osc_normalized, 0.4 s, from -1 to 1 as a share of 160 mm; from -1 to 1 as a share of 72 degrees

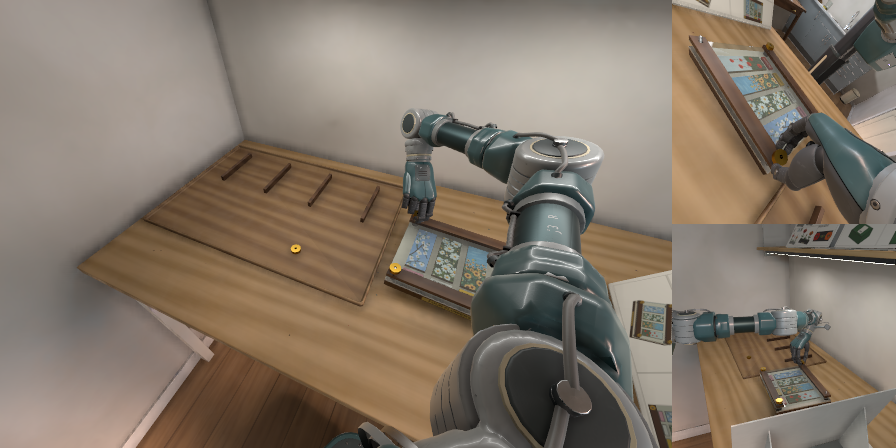R 382 -539 67, 0 -1 -100, -79 62 0, 21, tips 15 27 124, 24 63 125, 6 63 125, -10 40 66, -21 39 59. Base. Head -38 46. Camera 116 -56 557, 55 -42 -72, -61 -79 0

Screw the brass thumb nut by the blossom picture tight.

[0.004, 0.003, -0.001, 0.001, 0.001, -0.343, 0.90, 0.000, 0.012, -0.003, 0.000, 0.000, 0.000, 0.000, -0.011, -0.001, 0.000, 0.000, -0.017, 0.004, 0.007, -0.014, 0.000, 0.000, 0.000, 0.000, 0.000]
